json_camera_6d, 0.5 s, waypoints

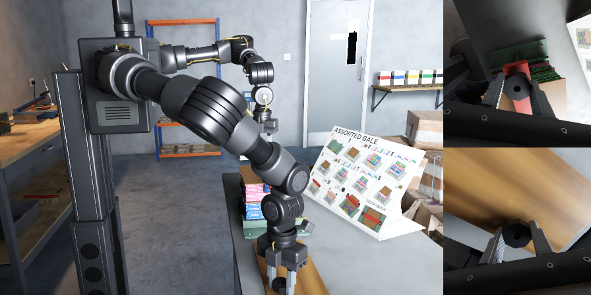R 143 332 860, 3 96 27, 73 16 -67, 40. L 153 10 1353, 3 96 27, 91 8 -40, 40. Base. Camera 583, -3 -96 -27
{"right": {"position": [0.143, 0.332, 0.860], "rotation": [0.684, -0.218, 0.696, 0.729, 0.162, -0.665], "gripper": 0.040}, "left": {"position": [0.153, 0.010, 1.353], "rotation": [0.409, -0.260, 0.875, 0.912, 0.081, -0.402], "gripper": 0.040}, "base": [0.000, 0.000, 0.000]}

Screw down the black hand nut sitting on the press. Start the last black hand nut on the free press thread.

{"right": {"position": [0.145, 0.238, 0.890], "rotation": [0.409, -0.261, 0.874, 0.912, 0.080, -0.403], "gripper": 0.030}, "left": {"position": [0.152, 0.010, 1.353], "rotation": [0.408, -0.260, 0.875, 0.912, 0.081, -0.402], "gripper": 0.032}, "base": [0.000, 0.000, 0.000]}
